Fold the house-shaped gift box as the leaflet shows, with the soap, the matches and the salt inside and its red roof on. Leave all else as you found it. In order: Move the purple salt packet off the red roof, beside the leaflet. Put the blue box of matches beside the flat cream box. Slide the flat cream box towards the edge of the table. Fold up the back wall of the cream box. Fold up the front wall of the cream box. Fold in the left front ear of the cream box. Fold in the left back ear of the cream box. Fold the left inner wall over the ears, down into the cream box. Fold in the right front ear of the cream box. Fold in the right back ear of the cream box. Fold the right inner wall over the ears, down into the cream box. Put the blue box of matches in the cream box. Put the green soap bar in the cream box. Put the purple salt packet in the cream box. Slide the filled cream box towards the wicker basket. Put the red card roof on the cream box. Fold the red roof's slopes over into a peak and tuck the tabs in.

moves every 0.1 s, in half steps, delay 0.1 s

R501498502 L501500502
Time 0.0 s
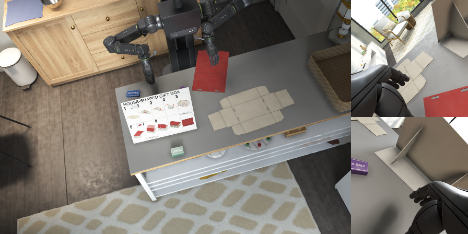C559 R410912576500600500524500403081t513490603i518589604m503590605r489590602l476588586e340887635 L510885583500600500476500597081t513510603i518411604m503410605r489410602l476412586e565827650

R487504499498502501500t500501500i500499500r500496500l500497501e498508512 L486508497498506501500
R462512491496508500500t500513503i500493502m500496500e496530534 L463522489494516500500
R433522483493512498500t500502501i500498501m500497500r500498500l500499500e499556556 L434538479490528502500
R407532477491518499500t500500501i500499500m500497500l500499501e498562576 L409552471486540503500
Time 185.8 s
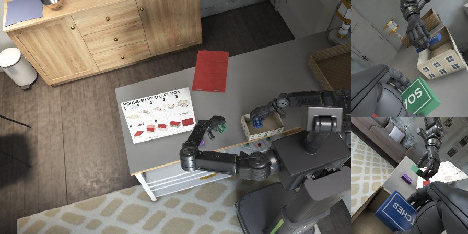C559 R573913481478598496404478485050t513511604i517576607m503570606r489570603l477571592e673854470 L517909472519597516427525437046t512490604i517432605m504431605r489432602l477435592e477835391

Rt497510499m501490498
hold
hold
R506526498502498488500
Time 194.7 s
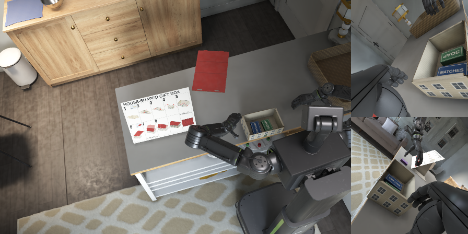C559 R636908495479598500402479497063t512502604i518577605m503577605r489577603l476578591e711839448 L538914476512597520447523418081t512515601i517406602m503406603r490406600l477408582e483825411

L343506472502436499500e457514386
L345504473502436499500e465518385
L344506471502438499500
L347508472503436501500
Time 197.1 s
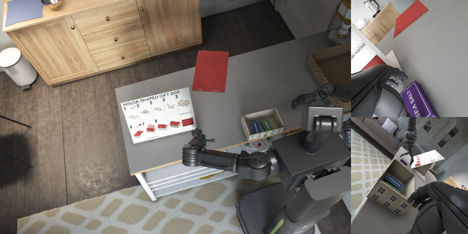C559 R636908495479598500402479497063t512502604i518577605m503577605r489577603l476578591e711839448 L486938467500600500517500401081t512515601i517406602m503406603r490406600l477408582e479838396

hold
hold
hold
Lt500497502i500503502m500502502r500502501l500503503
Lt500495503i500505503m500504503r500505502l500505504
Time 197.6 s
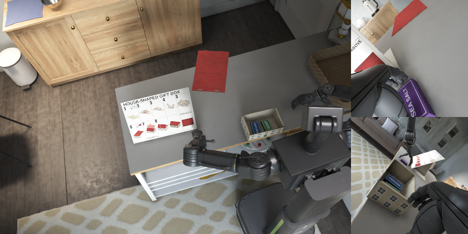C559 R636908495479598500402479497063t512502604i518577605m503577605r489577603l476578591e711839448 L486940467500600500517500401081t512515601i517406602m503406603r490406600l477408583e479840397

Lt500494503i500507503m500505502
Lt500494502i500506502m500506501r500504501l500504503
Lt500495501i500504501m500506500r500504501l500503502
Li500505501m500505500r499506501l500503502
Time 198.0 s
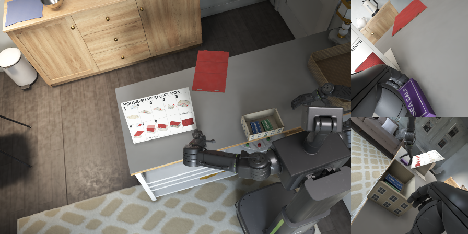C559 R636908495479598500402479497063t512502604i518577605m503577605r489577603l476578591e711839448 L486940467500600500517500401081t512508604i517414605m503412605r490411602l477414587e479840397

Lt500497500i500506500m500505500r499506500l500501501
Lt500494500m500505500r500505500l500503502
Lt500494500i500504499m500505500r500505500l500504502
Lt500494500i500505500m500505500r500505500l500504502
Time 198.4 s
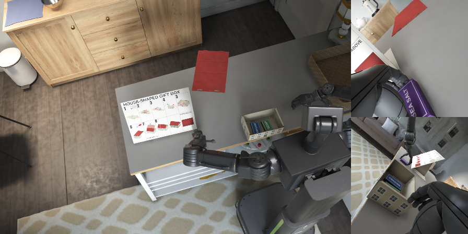C559 R636908495479598500402479497063t512502604i518577605m503577605r489577603l476578591e711839448 L486940467500600500517500401070t513502604i517420605m503419605r489418602l477417588e479840397

Lt500499500i500501500m500505500r500505500l500503501
Lt500497500i500502500m500501500r500506500l500505502
Lt500491501i500504501r500501500l500505502
Lt500486501i500507501m500501500
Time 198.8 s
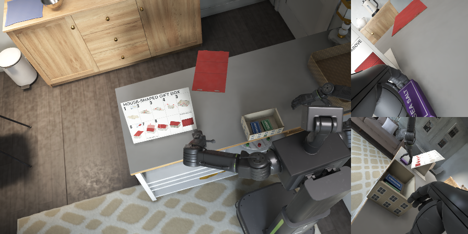C559 R636908495479598500402479497063t512502604i518577605m503577605r489577603l476578591e711839448 L486940467500600500517500401067t513502604i517422605m503422605r489423602l477422591e479840397

L500500500t500483501i500508501m500503500r500501500
L502484499t499485500
L506466500502502499500
L527452502504510500500
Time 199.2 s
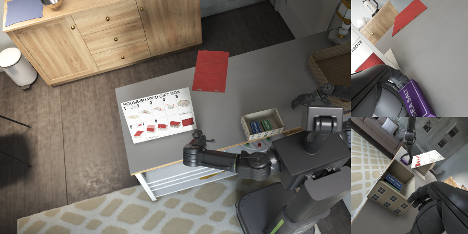C559 R636908495479598500402479497063t512502604i518577605m503577605r489577603l476578591e711839448 L486938467500600500517500401065t513499604i517422605m503421605r489421602l477425592e479839396

L553446503508522499500t500487500
L583440508514536499500
L608434513519546499500
L624430515523552497500
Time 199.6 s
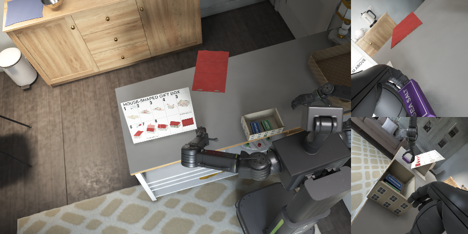C559 R636908495479598500402479497063t512502604i518577605m503577605r489577603l476578591e711839448 L494930468501600504505504400065t513499604i517422605m503421605r489421602l477425592e477835394

L631430517525556497500
L636432517525558497500
L640438518524558495500
L643448519520560496500
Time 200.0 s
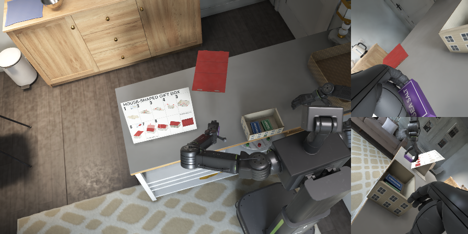C559 R636908495479598500402479497063t512502604i518577605m503577605r489577603l476578591e711839448 L513919471504599516477516404065t513499604i517422605m503421605r489421602l477425592e477834393

L647458519514562497500
L651472522507564497500
L653482523504566499500
L653492523500566500500
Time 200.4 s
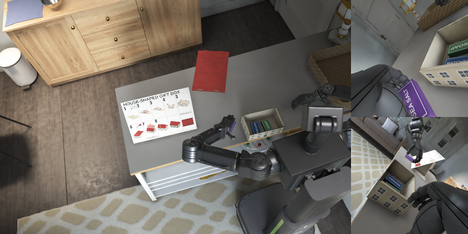C559 R636908495479598500402479497063t512502604i518577605m503577605r489577603l476578591e711839448 L539913475512597520445524420065t513499604i517422605m503421605r489421602l477425592e481832404

L653498523500566500500
L653502523498566501500
L653502523498566501500
L653504523498566501500
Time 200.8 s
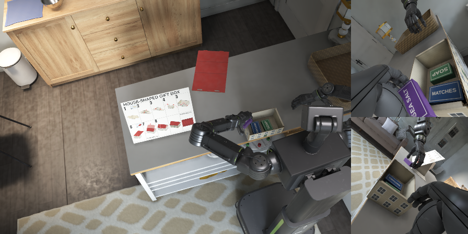C559 R636908495479598500402479497063t512502604i518577605m503577605r489577603l476578591e711839448 L562913479518597514421523443065t513499604i517422605m503421605r489421602l477425592e493829423

L651502522498564501500e624484608
L635502520498558501500
L614502515500548500500
L575502509500532500500
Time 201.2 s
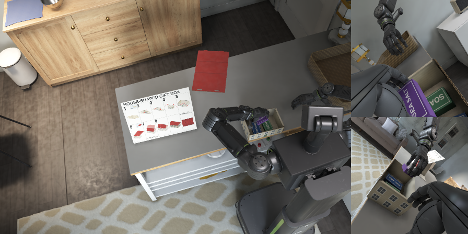C559 R636908495479598500402479497063t512502604i518577605m503577605r489577603l476578591e711839448 L581913483521598507408522468065t513499604i517422605m503421605r489421602l477425592e506828436

hold
L515500500
hold
hold
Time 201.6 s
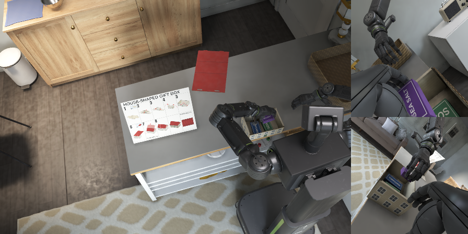C559 R636908495479598500402479497063t512502604i518577605m503577605r489577603l476578591e711839448 L589913484521598505405522477065t513499604i517422605m503421605r489421602l477425592e515829441

hold
L500522500499500509500
L502544499497498519500
L502566499494498528500
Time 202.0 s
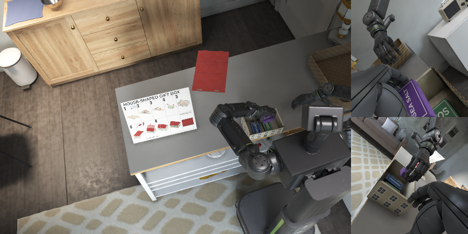C559 R636908495479598500402479497063t512502604i518577605m503577605r489577603l476578591e711839448 L589914484520598505405520477065t513499604i517422605m503421605r489421602l477425592e515829441

L502580499492498533500
L502584499495500530500
L502580499496500523500
L500568500e539532506
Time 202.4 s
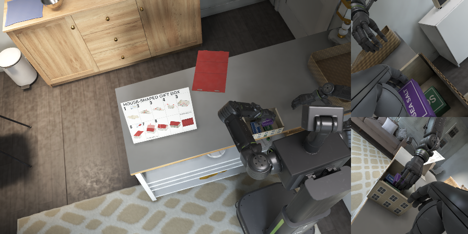C559 R636908495479598500402479497063t512502604i518577605m503577605r489577603l476578591e711839448 L589926484505600501403505476065t513499604i517422605m503421605r489421602l477425592e526829445

L499554498e519532499
L497534499e506522498
Le502508499
hold
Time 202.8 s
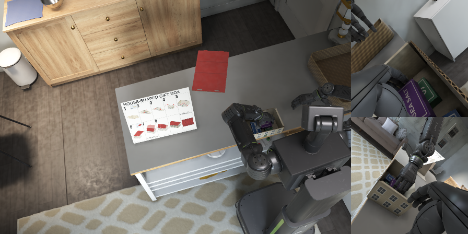C559 R636908495479598500402479497063t512502604i518577605m503577605r489577603l476578591e711839448 L589934484501600500403501476065t513499604i517422605m503421605r489421602l477425592e531835446

L499504498
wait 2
Lt500493500i500504500m500502500r500501500
L499502498t500499500i500499500m500500501r500499500
Lt500501500m500499500l500499500
Lt500502500i500498500m500498500r500498500l500498499
Lt500502500i500498500m500498499r500498500l500497499
Lt500502500i500497500m500497500r500497500l500496499
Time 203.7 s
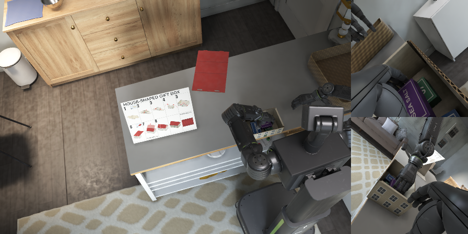C559 R636908495479598500402479497063t512502604i518577605m503577605r489577603l476578591e711839448 L589934484500600500403500476069t512502604i517420605m503420605r489420602l477425592e531836446

Lt500506500i500495500m500495500r500494500l499491496
Lt500505500l500493497
Ll500494497
Ll500495498
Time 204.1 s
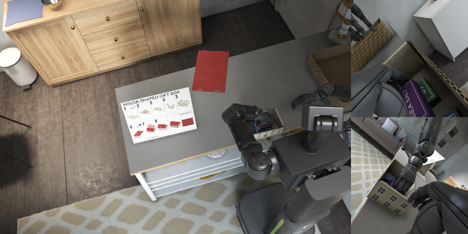C559 R636908495479598500402479497063t512502604i518577605m503577605r489577603l476578591e711839448 L589934484500600500403500476080t512507604i517415605m503415605r489414602l477419590e531836446

Lt500499500
L499500498e496494501
L499494498e492490501
L499482498
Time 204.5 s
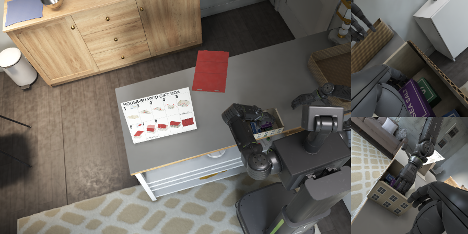C559 R636908495479598500402479497063t512502604i518577605m503577605r489577603l476578591e711839448 L589934484500600500403500476080t512507604i517414605m503414605r489413602l477415587e531836446

L497458499500500496500
L497426499503500486500
L492410497505500474500
L485408495508500467500
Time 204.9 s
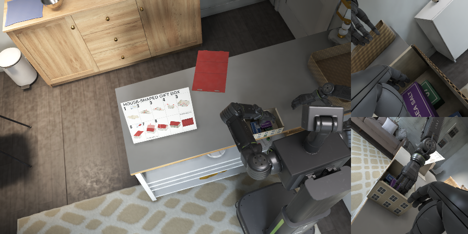C559 R636908495479598500402479497063t512502604i518577605m503577605r489577603l476578591e711839448 L589929484502600501403502476080t512507604i517414605m503414605r489413602l477415587e528833445

R487504494499500498500 L472424494507500469500
R464510491500496496500 L456448492
R438518486500494494500 L433472488502498493500
R415526480500490489500 L410490484499498503500
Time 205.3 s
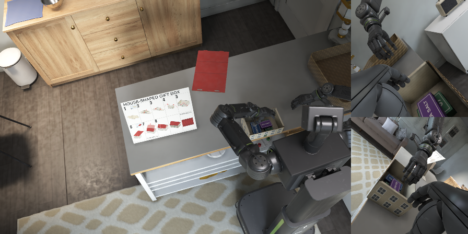C559 R635909495480598499402480497063t512502604i518577605m503577605r489577603l476578591e710840449 L586916483517599504404517476080t512507604i517414605m503414605r489413602l477415587e515830440

R399530478502488488500 L391502479497496508500
R389530475501488487500e439522557 L379506477497496510500
R393530475502488488500 L382508478496496512500
R405526477502490488500 L395508479
